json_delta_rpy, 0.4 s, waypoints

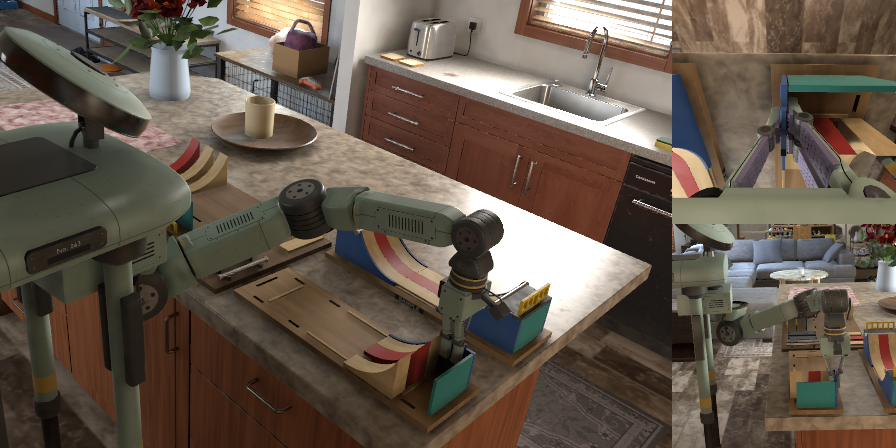R 533 -533 75, 1 -2 -100, -100 10 -1, 5. Base. Camera -447 -928 837, 73 51 -46, 62 -78 10

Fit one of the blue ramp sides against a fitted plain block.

{"arm": {"rotation": {"roll": 1.1, "pitch": 0.1, "yaw": 0.1}, "grip": 0.13}, "base": {"forward": -0.3, "left": 0.4, "turn_left": 0.0}}
